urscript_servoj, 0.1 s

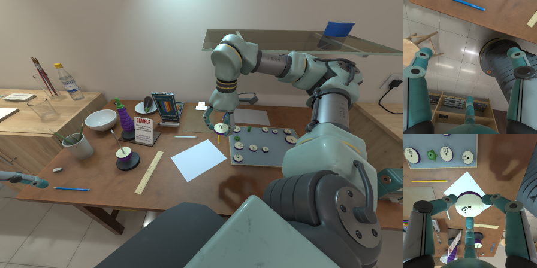R joints 117 77 -100 124 -119 124 81, 350 -383 196, 0 -1 -100, -24 97 0, 52, tips 0 -35 147, 30 17 146, -29 16 146. L joints 108 41 -94 103 -114 115 -66, 480 199 210, 0 0 -100, 0 -100 0, 142, tips 0 82 147, 71 -41 147, -71 -41 147. Torso joints 258. Base. Head -41 43. Camera 87 -56 549, 55 -48 -69, -66 -75 0
servoj([2.0429, 1.3381, -1.7510, 2.1704, -2.0853, 2.1687, 1.4179]) # right
rq_move(161) # right
set_thumb([0.000, -0.035, 0.147]) # right
set_index([0.030, 0.017, 0.146]) # right
set_middle([-0.029, 0.016, 0.146]) # right
servoj([1.8785, 0.7117, -1.6420, 1.8052, -1.9863, 2.0156, -1.1464]) # left
rq_move(0) # left
set_thumb([0.000, 0.082, 0.147]) # left
set_index([0.071, -0.041, 0.147]) # left
set_middle([-0.071, -0.041, 0.147]) # left
set_torso([0.258])
set_base([0.000, 0.000, 0.0000])
set_head([-0.7189, 0.7513])

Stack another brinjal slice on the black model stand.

servoj([2.0219, 1.1926, -1.7119, 2.1060, -2.0303, 2.1397, 1.5147]) # right
rq_move(188) # right
set_thumb([0.000, -0.031, 0.146]) # right
set_index([0.026, 0.015, 0.145]) # right
set_middle([-0.025, 0.014, 0.145]) # right
set_base([0.000, 0.000, 0.0005])
